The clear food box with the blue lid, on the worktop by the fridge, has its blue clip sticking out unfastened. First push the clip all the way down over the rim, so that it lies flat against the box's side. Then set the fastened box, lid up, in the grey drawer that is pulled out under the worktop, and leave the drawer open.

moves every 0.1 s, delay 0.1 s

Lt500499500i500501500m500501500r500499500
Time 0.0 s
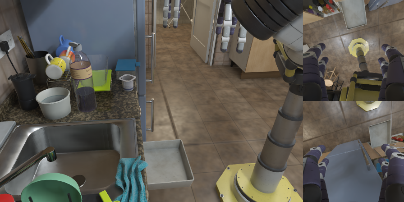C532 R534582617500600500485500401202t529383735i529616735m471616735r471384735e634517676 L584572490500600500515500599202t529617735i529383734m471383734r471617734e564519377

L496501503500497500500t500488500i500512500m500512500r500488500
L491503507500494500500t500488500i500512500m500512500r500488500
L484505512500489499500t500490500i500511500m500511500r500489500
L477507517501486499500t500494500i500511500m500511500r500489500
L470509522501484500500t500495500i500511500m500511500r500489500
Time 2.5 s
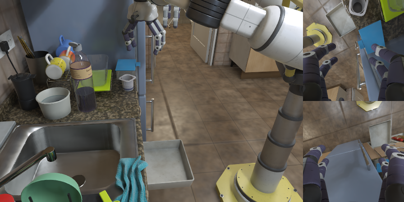C532 R535582616500600500485500401202t529383735i529616735m471616735r471384735e634517676 L489606553504600505406502534130t529578735i529422735m471422735r471578735e549534450

L455524512501484503500
L460521510501483503500
L467518508501482503500
L475513506500484504500
L482510504500487504500
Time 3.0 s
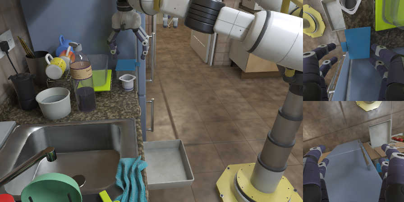C532 R534582617500600500485500401202t529383735i529616735m471616735r471384735e634517676 L471617558503600507400503504130t529578735i529422735m471422735r471578735e551545469

L489505503500493503500
L494501501500497503500
hold
hold
L500501500
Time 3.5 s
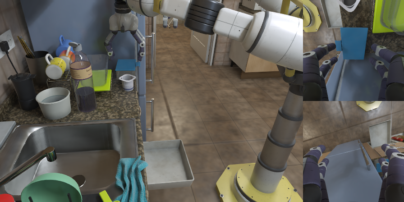C532 R535582616500600500485500401202t529383735i529616735m471616735r471384735e634517676 L468618558500600506400500498130t529578735i529422735m471422735r471578735e551545470

L499506499
L499512499
L499516499
L500517499
L500517500
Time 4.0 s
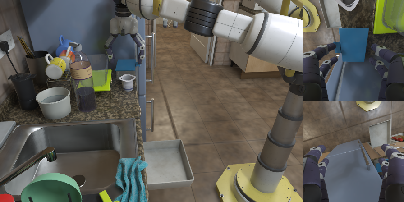C532 R534582617500600500485500401202t529383735i529616735m471616735r471384735e634517676 L468624558500600506400500498130t529578735i529422735m471422735r471578735e550548468

L500516500
L500514500
L500513500i500501500
L499508500
L499503500
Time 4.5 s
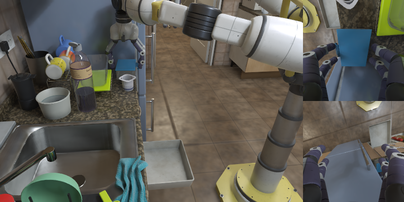C532 R535582617500600500485500401202t529383735i529616735m471616735r471384735e634517676 L468630558500600506400500498131t529578735i529421735m471422735r471578735e549551467

hold
hold
L500501500t500488500i500501500m500511500r500489500
L500503500i500501500
L500506500i500499500m500512500r500489500
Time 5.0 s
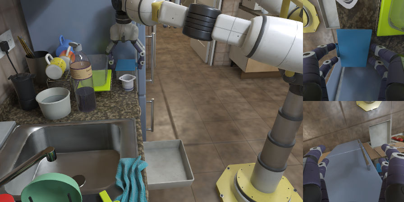C532 R535582617500600500485500401202t529383735i529616735m471616735r471384735e634517676 L468631558500600506400500498121t529568735i529421734m471430735r471570735e549551467

L499508500t500503500i500502500m500501500r500500499
L500509500t500495499i500515500m500510499r500489499
L500507500t500485498i500529499m500522497r500477497
L500504500t500478497i500536497m500531495r500468495
Li500533497m500526496
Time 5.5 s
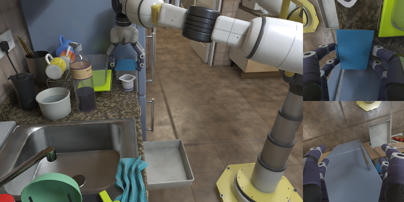C532 R535582617500600500485500401202t529383735i529616735m471616735r471384735e634517676 L468633558499600507400500498111t529565734i529428735m471440734r471564734e549552466

Li500530497r500469496
Li500528497r500470496
L501501500t500484498i500525498m500523497r500474497
L504495500t500486498i500522498m500520497r500477497
L509488500t500488499i500520499m500517498r500479498
L517479499t500489499i500518499m500516498r500481498
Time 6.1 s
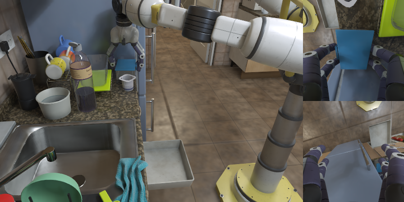C532 R534582617500600500485500401202t529383735i529616735m471616735r471384735e634517676 L468633558499600507400499498110t529565734i529429735m471439734r471564734e548551464

L526474499i500517499m500515498r500482498
L538478497t500490499i500516499m500514498e498475467
L549485495m500513499r500483499e498476461
L558493494t500491499i500515499e498482459
L559497494e500485464
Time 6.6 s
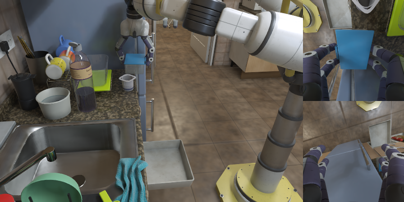C532 R534582617500600500485500401202t529383735i529616735m471616735r471384735e635517676 L487623556497600506400497497110t529565734i529429735m471439734r471564734e547538446

L559502493r500484498
L557506491i500515499
L551518487
L542531482
L527544477500500496500
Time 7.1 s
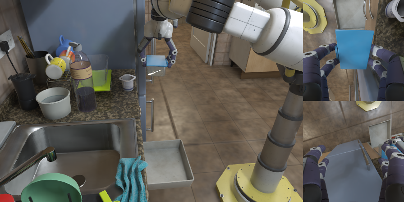C532 R535582617500600500485500401202t529383735i529616735m471616735r471384735e635517676 L515628551496600507400496497110t529565734i529429735m471439734r471564734e547535429

L514551475500499496500
L506555475
L503555476500499497500e495526480
L503555475500499498500e496524482
L504554475500499499500e497524482
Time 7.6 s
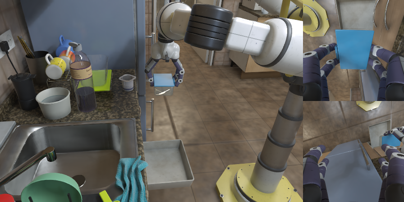C532 R534582617500600500485500401202t529383735i529616735m471616735r471384735e635517676 L521655538499600507400499496110t529565734i529429735m471439734r471564734e544547418

L503553475500499500500e498523482
L503554475500498500500
L503553476
L504554475
L503553475500499500500
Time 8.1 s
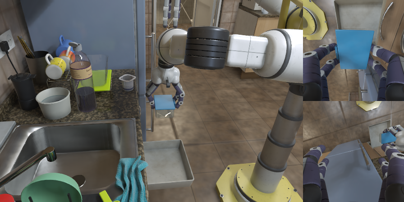C532 R535582617500600500485500401202t529383735i529616735m471616735r471384735e635517676 L523683526499600507400500494110t529565734i529429735m471439734r471564734e543560410

L502553475500498500500e501523485
L503552476e501523488
L504554476500499500500e501525490
L503554478e502528490
L503557479500498501500e502530493
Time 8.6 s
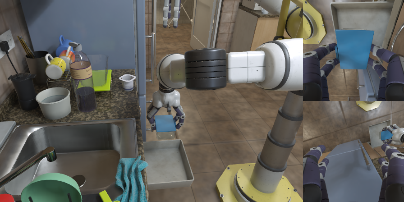C532 R535582617500600500485500401202t529383735i529616735m471616735r471384735e634517676 L524711513500600507400501492110t529565734i529429735m471439734r471564734e543574404

L501556483e502529497
L502556484e502530500
L501556487500499501500e503532501
L502558489500498501500e503533505
L501556492e503532509
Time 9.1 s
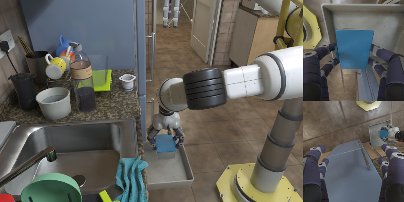C532 R535582617500600500485500401202t529383735i529616735m471616735r471384735e635517676 L525741505500600506401501489110t529565734i529429735m471439734r471564734e544591405

L500553494e504531509
L500547495e504528510
L500539498
L499526500
L500518500
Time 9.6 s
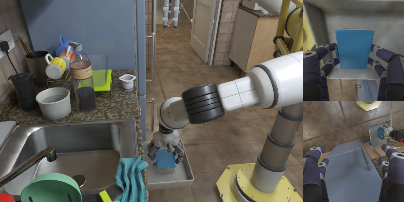C532 R534582617500600500485500401202t529383735i529616735m471616735r471384735e634517676 L525766502500600506401501489110t529565734i529429735m471439734r471564734e547605410

L500509501
hold
hold
hold
hold
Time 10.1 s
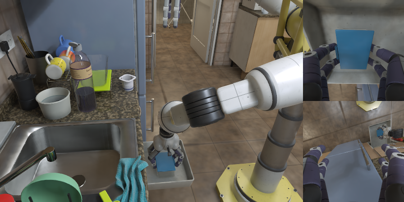C532 R535582617500600500485500401202t529383735i529616735m471616735r471384735e634517676 L525769502499600507401500488110t529565734i529429735m471439734r471564734e547607411

L500502500
L500504500
L500506500
L500506500
L500505500
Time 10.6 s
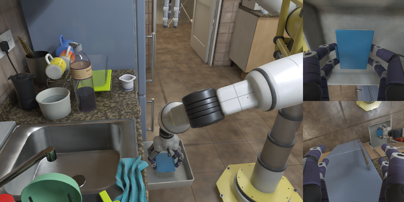C532 R534582617500600500485500401202t529383735i529616735m471616735r471384735e634517676 L525771502499600507401500488110t529564734i529428735m471438734r471564734e547608411

L500500500
hold
L500500500
hold
hold
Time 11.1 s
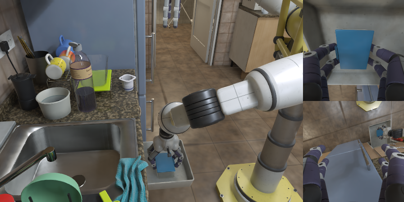C532 R535582617500600500485500401202t529383735i529616735m471616735r471384735e634517676 L525771502499600507401500488110t529564734i529428735m471438734r471564734e547608411

hold
Lt500495500i500510499m500509499r500489499
Lt500498500i500503500m500503500r500497500
Lt500501500i500499500m500499500r500501500
Lt500503500i500497500m500497500r500503500
Lt500506500i500495500m500494500r500506500
Lt500515500i500485500m500481500r500517500
Lt500512500i500490500m500485500r500513500
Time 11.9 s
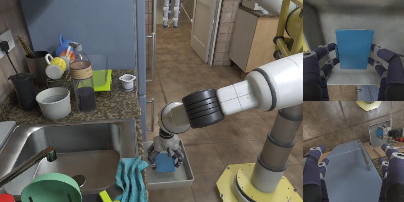C532 R534582617500600500485500401202t529383735i529616735m471616735r471384735e634517676 L525771502499600507401500488128t529574734i529420735m471429735r471573734e547608411

Lt500506500i500498500
Li500505500r500501500
hold
L500498500
L501492500
